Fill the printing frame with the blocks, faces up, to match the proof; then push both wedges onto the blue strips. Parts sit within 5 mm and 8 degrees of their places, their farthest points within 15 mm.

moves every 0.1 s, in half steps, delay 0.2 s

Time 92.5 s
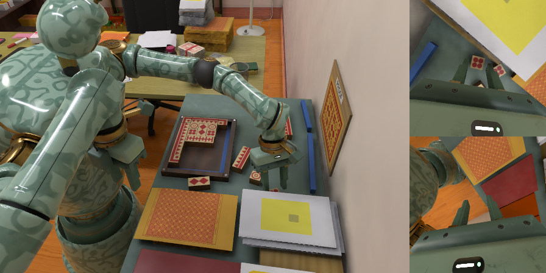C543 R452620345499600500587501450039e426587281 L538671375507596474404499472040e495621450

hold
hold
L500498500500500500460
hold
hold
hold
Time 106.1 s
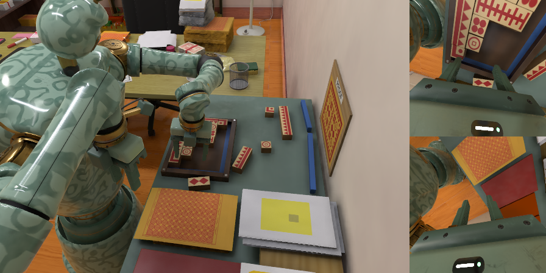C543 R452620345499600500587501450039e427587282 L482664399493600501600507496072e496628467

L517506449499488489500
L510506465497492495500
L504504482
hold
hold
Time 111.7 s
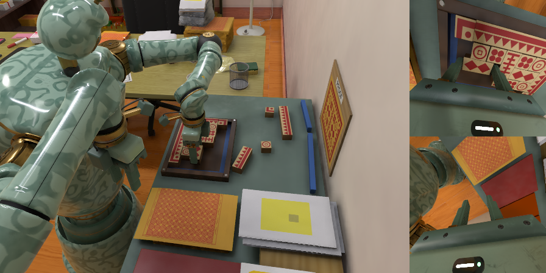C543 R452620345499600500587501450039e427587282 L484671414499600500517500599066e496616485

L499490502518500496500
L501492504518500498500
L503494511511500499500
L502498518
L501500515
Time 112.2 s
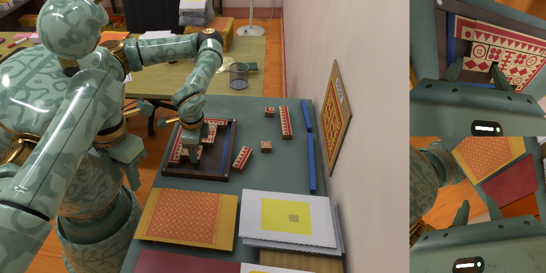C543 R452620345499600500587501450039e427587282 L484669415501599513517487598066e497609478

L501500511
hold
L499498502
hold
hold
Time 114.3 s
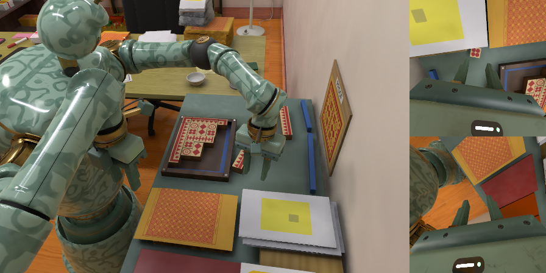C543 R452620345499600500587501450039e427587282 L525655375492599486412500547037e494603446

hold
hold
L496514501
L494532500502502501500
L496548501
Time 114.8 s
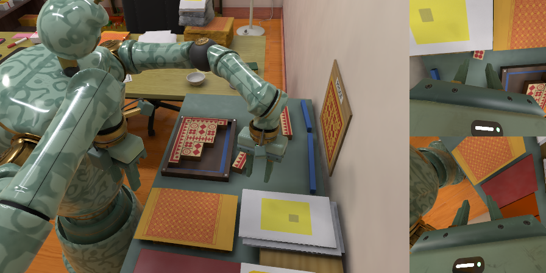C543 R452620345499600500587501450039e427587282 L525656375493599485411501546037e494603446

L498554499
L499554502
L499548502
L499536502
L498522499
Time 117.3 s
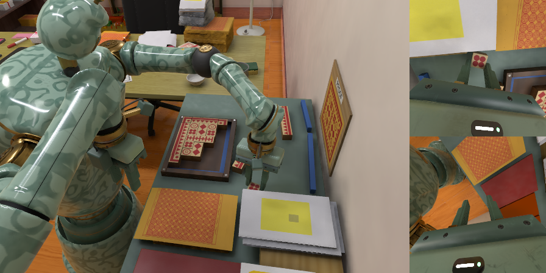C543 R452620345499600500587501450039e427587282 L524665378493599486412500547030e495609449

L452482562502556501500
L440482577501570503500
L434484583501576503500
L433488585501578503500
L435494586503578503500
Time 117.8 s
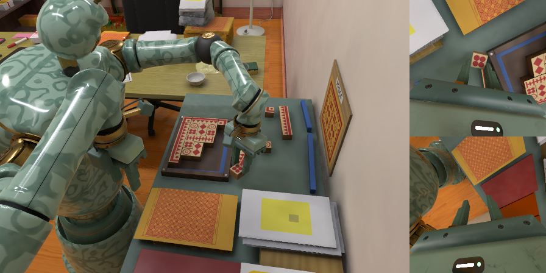C543 R452620345499600500587501450039e426587281 L512661394488599491446501584030e497607468

L438500583503576503500
L444504572502566501500
L455504559502554501500
L469504542501538503500
L481504525501526503500
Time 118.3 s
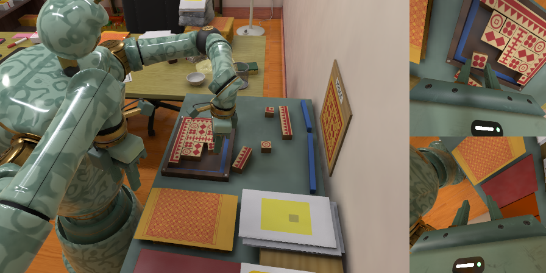C543 R452620345499600500587501450039e426587281 L498661414485599501506500600030e496610484

L490502511
L495500503500504500500
hold
hold
L500518500
L500534500
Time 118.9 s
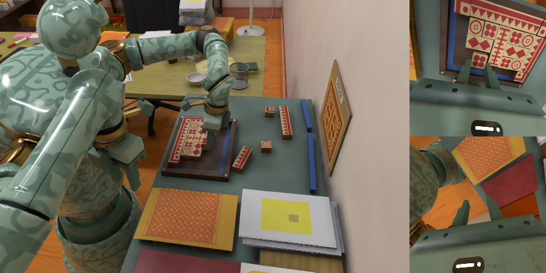C543 R452620345499600500587501450039e427587282 L495661417485599503517500598030e496611487

L500538500
L500532500
L498522499
L494512498
L494506498
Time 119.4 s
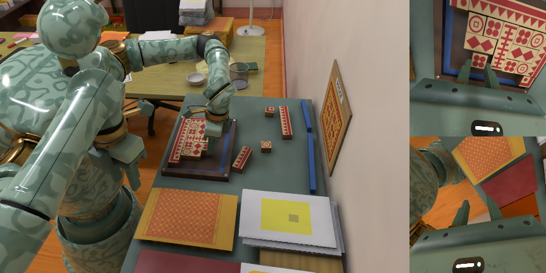C543 R452620345499600500587501450039e427587282 L495670417484599503517500599030e496617487

L496504501499500502510
L497504501499500502505
L497502501501500498500
L497494501513502487500
L500490500524502479500
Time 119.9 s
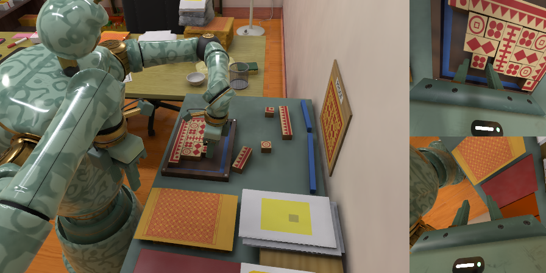C543 R452620345499600500587501450039e427587282 L495671417484599503517500599035e495618487

L500490500530502474500
L499492502530502474500
L490494505518502483500
L483496507506500494500
L489498513
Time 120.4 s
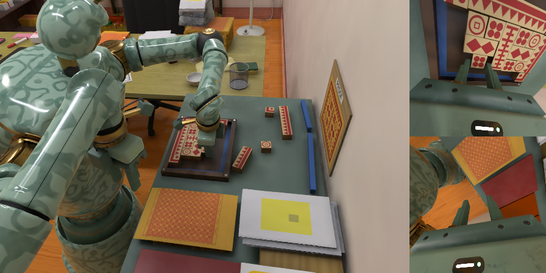C543 R452620345499600500587501450039e427587282 L494669417503597524517476596035e497607474

L499498516
L501500515
L501500511
hold
hold
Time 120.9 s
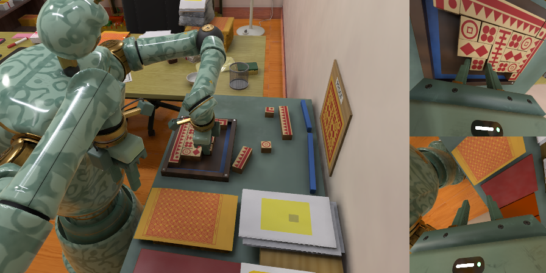C543 R452620345499600500587501450039e427587282 L493669420504597525516475595035e497606477

hold
L499486497497500501500
L500476494493498502500
L516474495485482501500
L534480501478462501512
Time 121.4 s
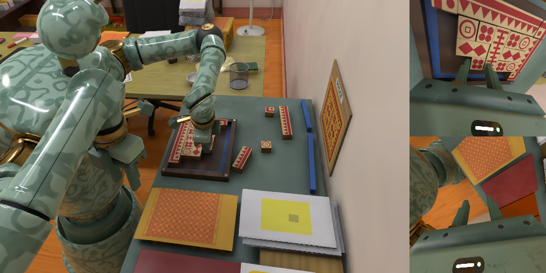C543 R452620345499600500587501450039e427587282 L493667419503597523516477596035e497605478

L556484502475442500500
L572486499477426499500
L581488498480418496500
L583492498485416493500
L583496503493416496500
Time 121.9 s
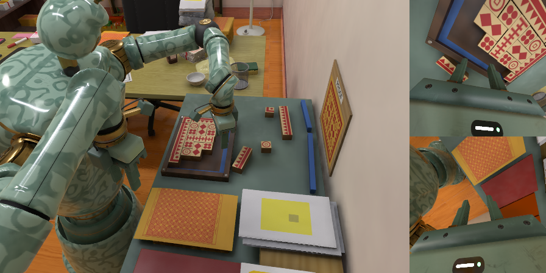C543 R452620345499600500587501450039e426587282 L508663420498600503462496592047e495606488

L583500505499416497500
L583506505501416498500
L580510506501418498500
L568510504501430498500
L556510504501444498500
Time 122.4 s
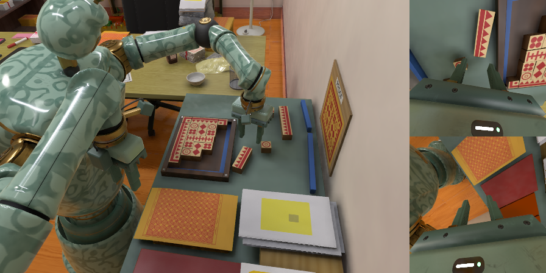C543 R452620345499600500587501450039e427587282 L530664421499600499408499539047e496604484

L537508502501460498500
L523506501501474498500
L510502501
hold
hold
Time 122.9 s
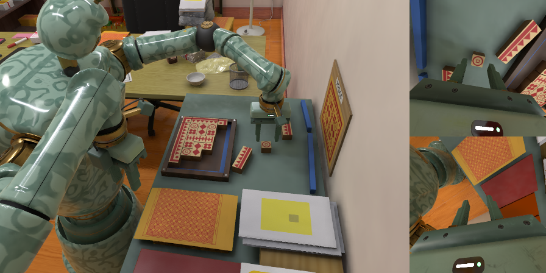C543 R452620345499600500587501450039e427587282 L540666422499600500400499507047e496605479

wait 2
L497516501500498500500
L497532501
L497534501
L497524501
L498512499
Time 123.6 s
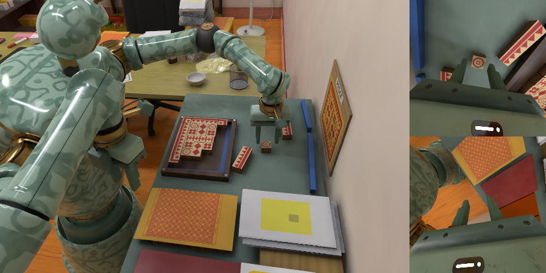C543 R452620345499600500587501450039e427587281 L539670422499600500400499506047e497608479

L498504499
hold
L497498501500500500460
L497500501500500500460
L500500500500500500465
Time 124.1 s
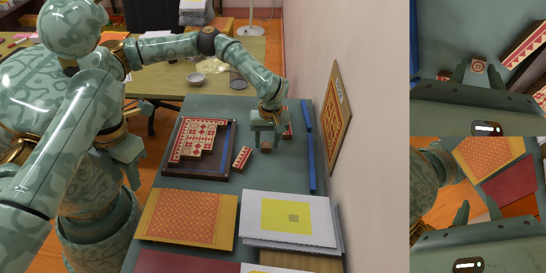C543 R452620345499600500587501450039e427587282 L539673422499600500400499506047e497609479

hold
hold
hold
L497488501
L494472500
L478456497
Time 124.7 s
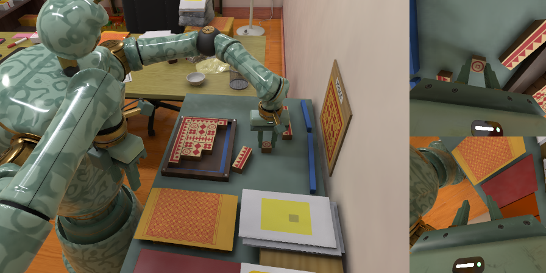C543 R452620345499600500587501450039e427587282 L539673422499600500400499506030e497608479

L454450491500502500500
L417462483500506500500
L384480476499508502500
L367490474501510503500
L367492474501510503500e492466504
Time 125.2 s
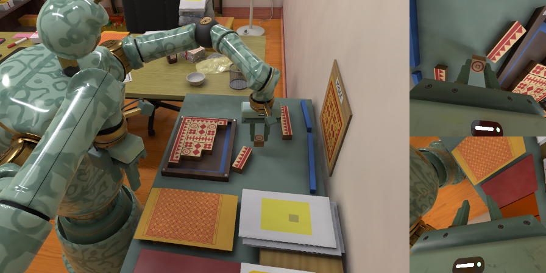C543 R452620345499600500587501450039e427587281 L526663419500600500400500509030e495600484

L385494478
L407496481499506504500
L435498487
L458500492
L479500495502502501500
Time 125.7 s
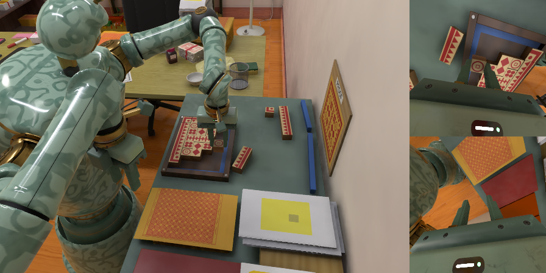C543 R452620345499600500587501450039e427587282 L498661413500600499401500516030e494594484

hold
L498500499500500500500
hold
L500502500
L501514496498500499500
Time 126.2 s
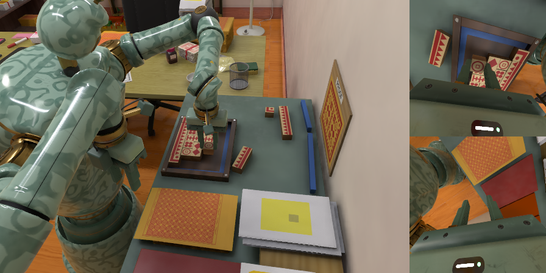C543 R452620345499600500587501450039e427587282 L494661412499600500401499517030e494594483

L503530492
L502536494498502499500
L501532498
L499522502
L499512504
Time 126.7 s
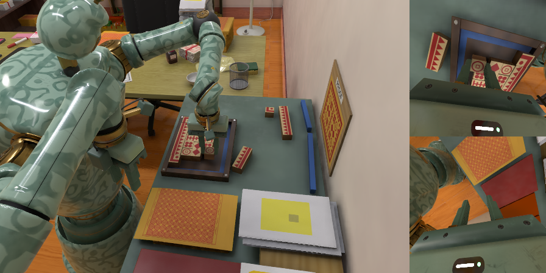C543 R452620345499600500587501450039e427587282 L494668411500600499402500518030e495599482

L501506504
L501502503501500498510
L499500502501500498505
L499500502500500500500
L500500500
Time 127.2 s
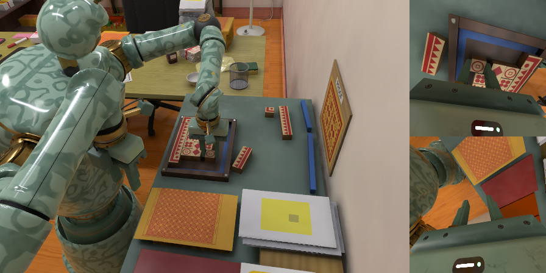C543 R452620345499600500587501450039e427587282 L495670411500600499402501518038e495600482

L500498500499500502500
L500496500502500513500
L499492502506500527500
L498492499508500534500
L496492501506500532500
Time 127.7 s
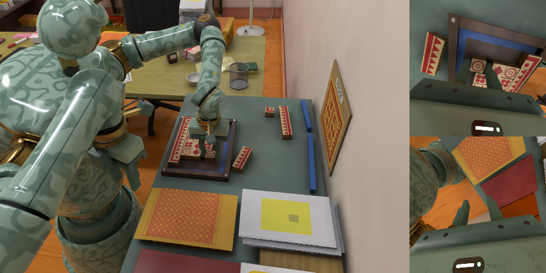C543 R452620345499600500587501450039e427587282 L495670411493600500402493518035e496601482

L489494503504500520500
L482498504
L482500504
L487500502
hold
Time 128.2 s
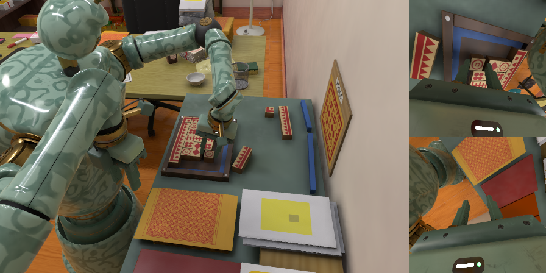C543 R452620345499600500587501450039e427587282 L492669412474597503405474517035e496602480

L497498501
hold
hold
L503486499499500496500
L510474501499500491500
L532474517497498484500
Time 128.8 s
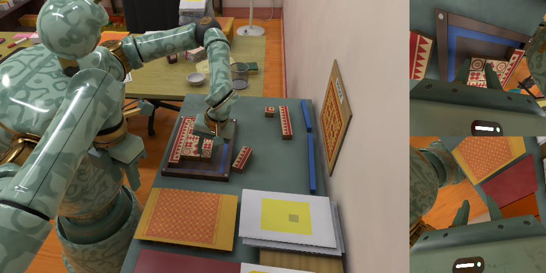C543 R452620345499600500587501450039e427587282 L491669412475597503405475517035e496601480

L559482532496498480512
L587486548495498477500
L611486558495496477500
L621488566496496480500
L621492566499496485500
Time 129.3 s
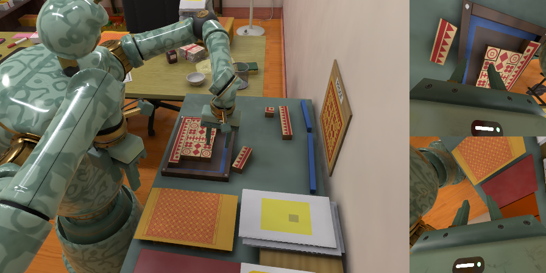C543 R452620345499600500587501450039e427587281 L506663420491600500402491516047e493599491

L619498565499496491500
L619502565499496496500
L621506568501496496500
L616510564501496496500
L600510555501496498500
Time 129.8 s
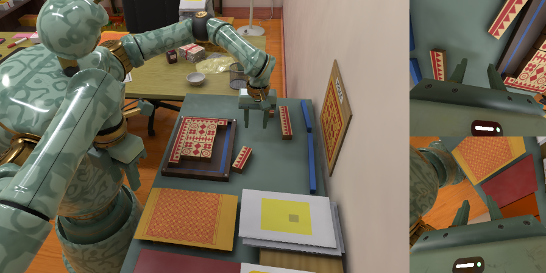C543 R452620345499600500587501450039e426587282 L538663438499600498401500512047e493604494

L580510544
L555508531501498496500
L536506518
L518502508
hold
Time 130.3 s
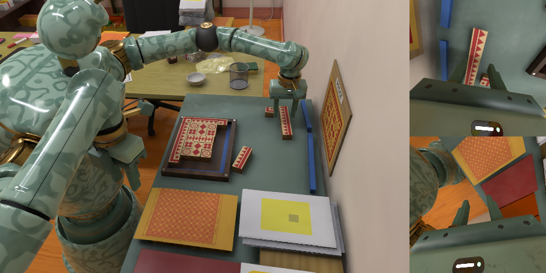C543 R452620345499600500587501450039e427587282 L559666451500600499400500510047e496609485

hold
hold
L497516503
L494534504501500503500
L494536504
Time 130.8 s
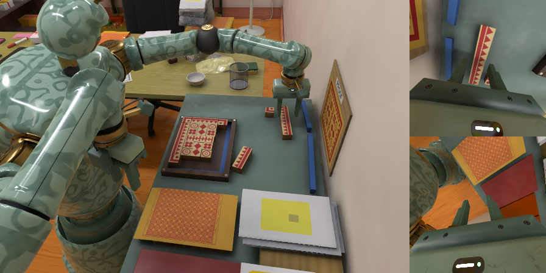C543 R452620345499600500587501450039e427587282 L560666451501600499400501509047e496610485

L497524501
L497512501
hold
hold
L500498500500500500460
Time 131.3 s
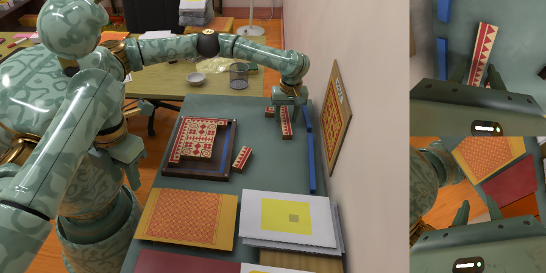C543 R452620345499600500587501450039e427587282 L560673452499600499400499510047e496613485

L500500500500500500460
L498500499500500500460
L498500499500500500490
L500500500500500500490
L500500500500500500490
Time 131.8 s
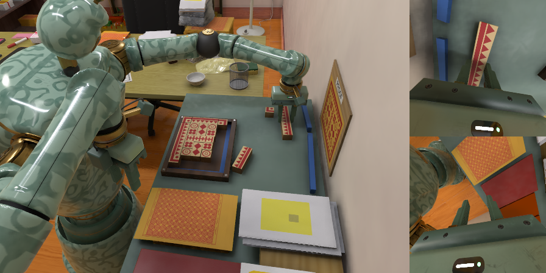C543 R452620345499600500587501450039e427587282 L560673452499600499400499509030e496613485

hold
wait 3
L499490502e497486503
L497476501
L491454497
L476444490
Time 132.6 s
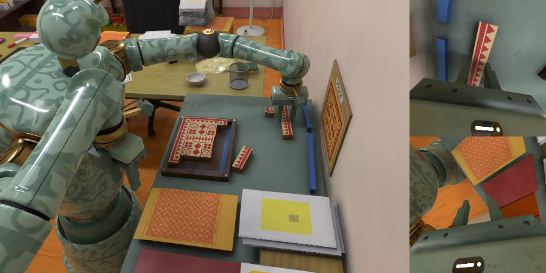C543 R452620345499600500587501450039e427587282 L560672452499600499400499510030e496611485

L443458475500502500500
L410482461500504500500
L393492454499504502500
L391494453499504504500
L391494453499504504500
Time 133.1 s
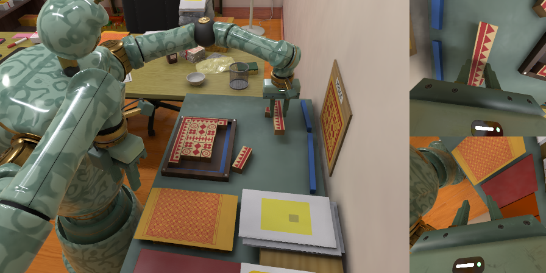C543 R452620345499600500587501450039e427587281 L546663446501600500401501511030e492605496

L391494453499504502500
L391494453499504502500
L393496454499504502500e497476495
L408498459499504502500
L427498467
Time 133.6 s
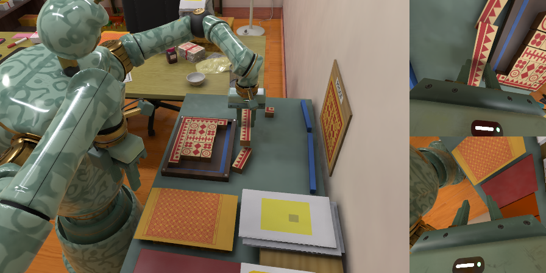C543 R452620345499600500587501450039e427587282 L519661433501600499401501515030e490600499

L449502476
L467502487499502502500
L483500494
hold
hold
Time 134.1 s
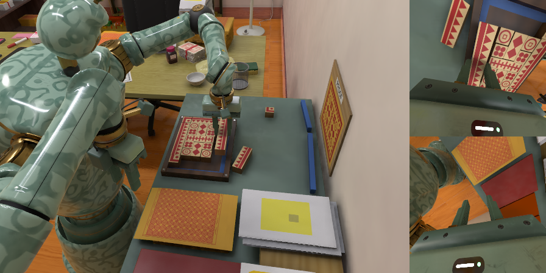C543 R452620345499600500587501450039e427587282 L504661426500600499401500517030e491597497

hold
L501516496
L503534492498502499500
L502540494
L501532498
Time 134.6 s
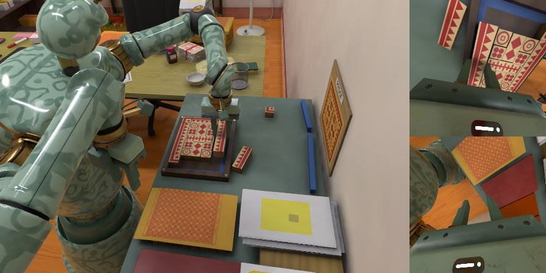C543 R452620345499600500587501450039e426587282 L504665425500600499401500517030e491600496

L499520502
L501510504
L501504504
L501504503500500500510
L499504502497500501505
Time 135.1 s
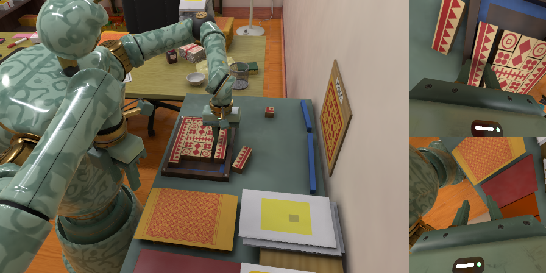C543 R452620345499600500587501450039e426587282 L505670426500600499402500518030e492603496

L500502500
hold
L498498499501500503500
L499496502504500512500
L501492503506500525500
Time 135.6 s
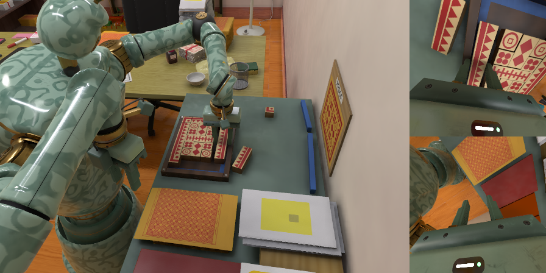C543 R452620345499600500587501450039e427587282 L505671426499600498402499518035e492604496

L500492500508500532500
L498492499508500532500
L489494503504500520500
L482498504
L482500504
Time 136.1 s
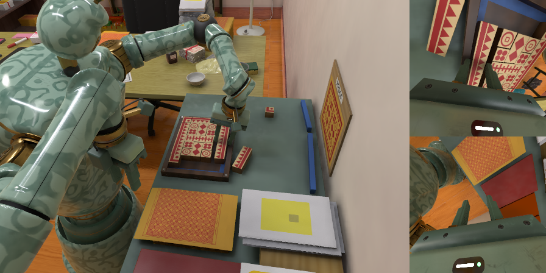C543 R452620345499600500587501450039e427587282 L504669426475597503405475517035e494603491

L487500502
hold
L497498501
hold
hold
hold
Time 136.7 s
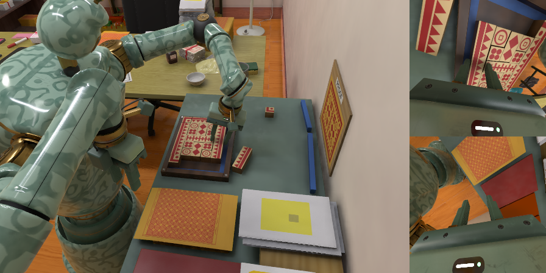C543 R452620345499600500587501450039e426587282 L501669426475597503405475517035e493603492

L503490499499500496500
L508480496499500491500
L517476487497506484500
L526480473494514479503
L544486451493522477500
L559492438492528478500
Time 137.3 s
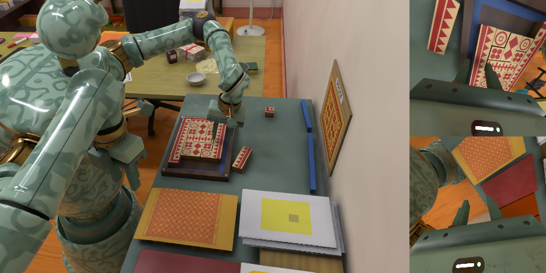C543 R452620345499600500587501450039e426587282 L505665424485599502404485522038e493601491

L556498439494528481500
L546504450494524485500
L532504467495516490500
L520504479497510495500
L508502490
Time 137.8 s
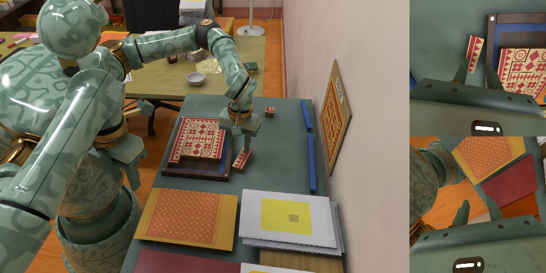C543 R452620345499600500587501450039e427587282 L518665410500600499410500543038e496604479

hold
hold
L500500500
hold
L500502500
L501516503
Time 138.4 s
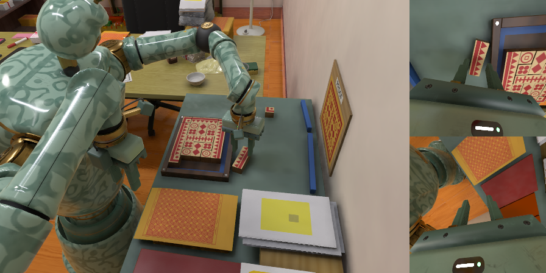C543 R452620345499600500587501450039e426587282 L519666409500600498410501544038e497605478

L503532503501500503500
L501534503
L500526500
L498512499
hold
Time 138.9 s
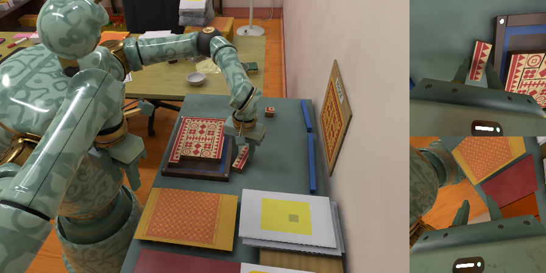C543 R452620345499600500587501450039e427587281 L520672409499600499410500544038e497609477

hold
L500500500500500500462
hold
hold
hold
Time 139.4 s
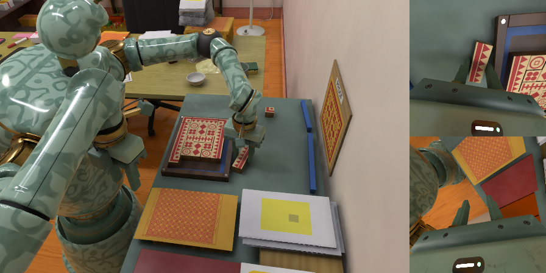C543 R452620345499600500587501450039e426587282 L520673409499600499410500544030e497610477

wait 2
L497478501
L497456501500502500500
L494440500501506498500
L484444499500516500500
L456466494500542500500
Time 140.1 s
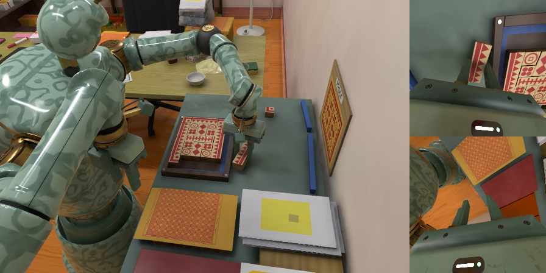C543 R452620345499600500587501450039e427587282 L519665409500600499411500546030e497605478

L430490489500568500500
L416500487502582501500
L413500488502586501500
L411500487500586500500
L416498487500584500500
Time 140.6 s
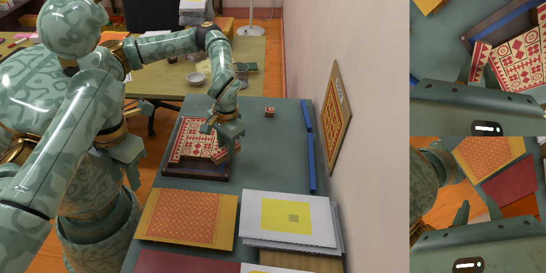C543 R452620345499600500587501450039e427587281 L502661406500600499453500588030e497605478

L426498488500572500500
L440500490499558502500
L458500494499540502500
L473502497500526500500
L488500498500512500500
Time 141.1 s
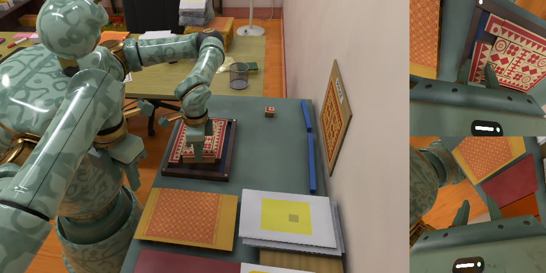C543 R452620345499600500587501450039e427587282 L485661403499600499511501599030e497609474

hold
hold
hold
L491508501501500498500
L485518501503502499500
